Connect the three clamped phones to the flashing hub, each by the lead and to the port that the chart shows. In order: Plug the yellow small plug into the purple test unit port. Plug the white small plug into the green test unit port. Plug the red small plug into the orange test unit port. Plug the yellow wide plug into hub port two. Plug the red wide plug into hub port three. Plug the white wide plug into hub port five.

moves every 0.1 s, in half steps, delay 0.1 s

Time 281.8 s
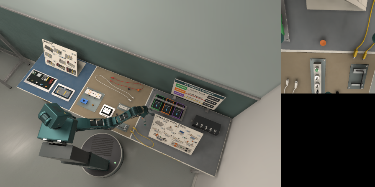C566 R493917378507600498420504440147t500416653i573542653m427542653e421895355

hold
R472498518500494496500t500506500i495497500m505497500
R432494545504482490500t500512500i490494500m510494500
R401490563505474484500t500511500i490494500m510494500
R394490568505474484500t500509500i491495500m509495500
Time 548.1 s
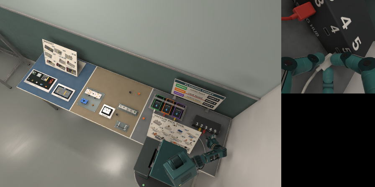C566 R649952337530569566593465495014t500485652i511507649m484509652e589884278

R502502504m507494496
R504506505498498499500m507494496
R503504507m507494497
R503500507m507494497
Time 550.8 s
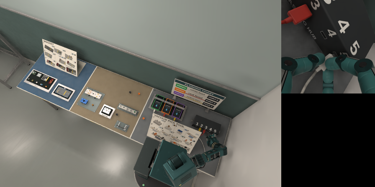C566 R650952339529570565593464496007t500485652i503502645m485509651e591882279

R503492507t499512494m513489492
R503492507t499512494m513489492
R505492508t499512494m514488491
Rt499512494m514488491
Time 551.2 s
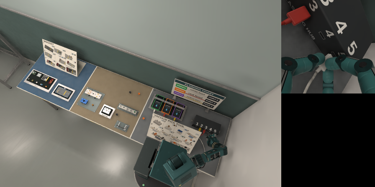C566 R650951339529570565593464496007t500485652i503502645m485509651e591882279

Rt499512494m514488491
Rt499512494m513489492
Rt499512494m513489492
Rt499513493i498499499m515487490
Rt499519490i492496495m522483485
R506496509t499519489i492495494m523483484
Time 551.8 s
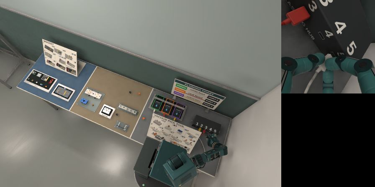C566 R650950339529570565593465496006t500485652i502501644m485509651e591882279

R507496511t499520490i493496495m523483484
R508498514t499520489i496498498m523483484
R510498518t499520489i498499499m523482483
R512496522t499520489i499499500m523482484
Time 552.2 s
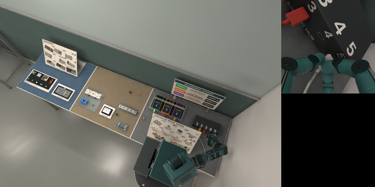C566 R650951340529570565594465496006t500486652i497499641m485509651e592882280

R514494523t499520489m523482483
R515494526t499520489m523482484
Ri498499499
hold
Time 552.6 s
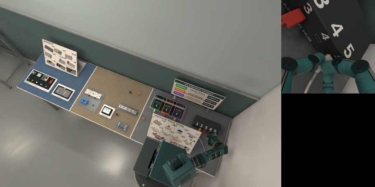C566 R650950341529571565594465496006t500486652i497498640m485509651e593880281

R510498518
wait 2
R506498509
R502498501t500517491m520488488
R500498500t500507497i499499499m508495496
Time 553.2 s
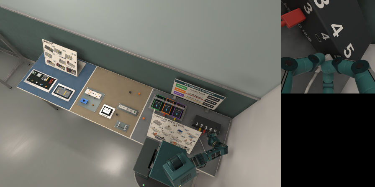C566 R650950341529570565593465497006t500485652i498499641m485508651e593880281

R501498498t500499500i500500499m499500500
R499496494t500499500i501500500
R495492490t500499499i502501500m499500499
R492488483t500500499m500500499
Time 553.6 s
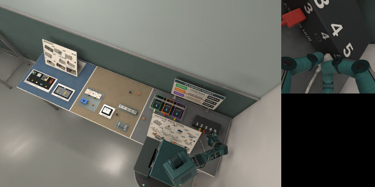C566 R650949340529570565593464496009t500483652i498499640m483510652e591882280

R490484478
R488476471
R486472470t500498501i508505507m501500501
R489480479i513507509
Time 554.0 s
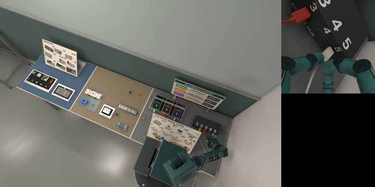C566 R648945335530570565593464496008t500483651i499499641m483510651e587886276

Rt500498501i514508509
Ri510506506m500500501
Rt500499500i507504503
Ri504502502
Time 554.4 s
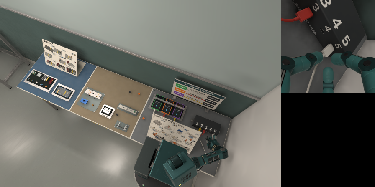C566 R647944333529570565593464496018t500481652i513508651m484509652e584887275

hold
R497482493504506498500t500495500i505503501m496502500
R489446479508518495500t500490500i510506501m491505500
R482418468511528493500t500489500i510506500m490506500
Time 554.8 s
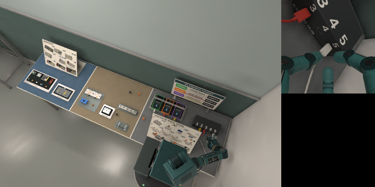C566 R647941332532568566593463493025t500478652i518510652m482510653e583888274

R478408463511532493500i507504500m493504500
R477408465513532491500
R481408467513532491500
R486426473511526493500
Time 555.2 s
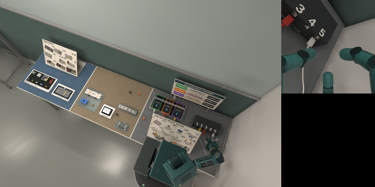C566 R643921324551561561586460469044t500469652i526515652m474515653e569895268

R492460486
hold
hold
hold
